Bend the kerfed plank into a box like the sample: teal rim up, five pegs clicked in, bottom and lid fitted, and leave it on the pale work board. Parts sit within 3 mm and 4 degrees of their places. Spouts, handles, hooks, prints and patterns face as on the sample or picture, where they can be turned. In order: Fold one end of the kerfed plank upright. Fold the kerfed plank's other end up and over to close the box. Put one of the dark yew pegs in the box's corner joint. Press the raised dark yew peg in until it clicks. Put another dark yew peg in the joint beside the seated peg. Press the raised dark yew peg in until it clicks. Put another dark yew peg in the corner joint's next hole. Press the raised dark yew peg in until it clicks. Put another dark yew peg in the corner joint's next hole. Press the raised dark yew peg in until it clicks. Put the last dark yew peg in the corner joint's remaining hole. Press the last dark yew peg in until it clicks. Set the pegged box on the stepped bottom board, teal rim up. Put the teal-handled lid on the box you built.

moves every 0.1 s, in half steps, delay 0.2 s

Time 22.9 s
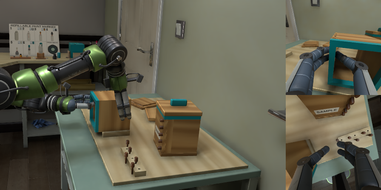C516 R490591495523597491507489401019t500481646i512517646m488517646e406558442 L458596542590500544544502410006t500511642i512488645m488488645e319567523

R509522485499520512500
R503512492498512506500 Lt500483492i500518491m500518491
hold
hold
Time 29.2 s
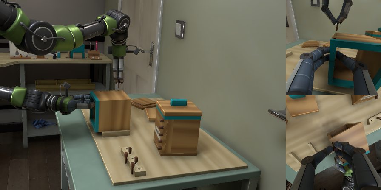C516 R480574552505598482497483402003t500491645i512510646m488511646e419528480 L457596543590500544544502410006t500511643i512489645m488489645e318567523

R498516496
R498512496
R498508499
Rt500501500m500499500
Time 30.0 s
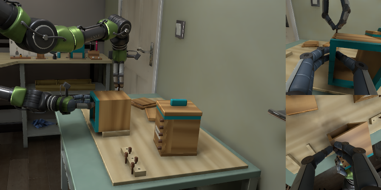C516 R480579552504598482498482402003t500491645i512510646m488512646e420527480 L457596543590500544544502410006t500511643i512489645m488489645e318567523

R500462497m500503500
R498464499
R498476499
R497488498499500502500i500501500
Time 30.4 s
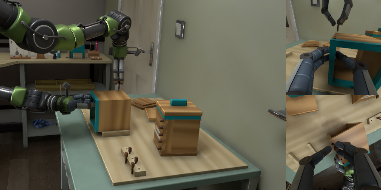C516 R480575552504598482498482402010t500487645i512513646m488515646e420526480 L457596543590500544544502410006t500511643i512489645m488489645e318567523

hold
hold
hold
hold
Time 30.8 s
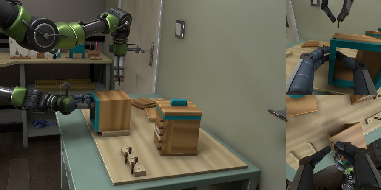C516 R480572552504598481498482402012t500486645i512515646m488515646e421525481 L457596543590500544544502410006t500511643i512489645m488489645e318567523

hold
R498498496
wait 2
R497502485516500502500
R495504474530500503500
R493506464543500503500
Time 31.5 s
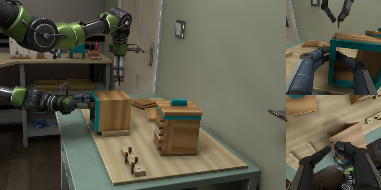C516 R480572552503598481498481402012t500486645i512515646m488515646e421526481 L457596543590500544544502410006t500511643i512489645m488489645e318567523

R492504461546500503500 L500498497
R491506463546498503500
R490508467543498503500 L498498499500498500500
R493510477530500503500
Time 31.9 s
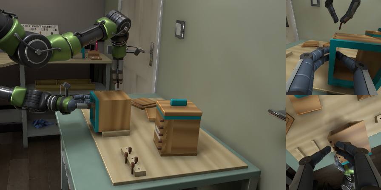C516 R479573549502600498498498400012t500486645i512515646m488515646e418538470 L457596543590500544544502410006t500511643i512489645m488489645e318567523

R497512488516500502500
R504512498
R508514503
R509512505
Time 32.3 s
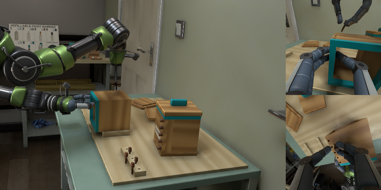C516 R478575544501598522498522402012t500486645i512515646m488515646e414546461 L457596542590500544544502410006t500511643i512489645m488489645e318567523

R508514503
R504516501
R503518500
R500518500
